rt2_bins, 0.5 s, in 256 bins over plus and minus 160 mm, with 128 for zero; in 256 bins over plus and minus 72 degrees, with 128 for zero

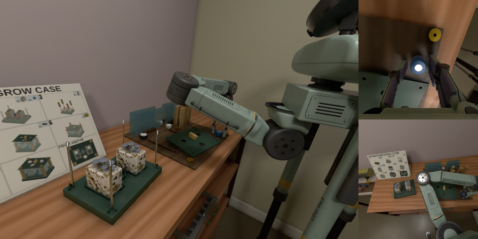R 425 -308 38, 0 0 -100, -99 12 0, 48. Base. Camera 401 586 395, 27 -90 -34, -94 -32 11

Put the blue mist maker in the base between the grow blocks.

0 128 128 128 128 128 128 208 128 128 128
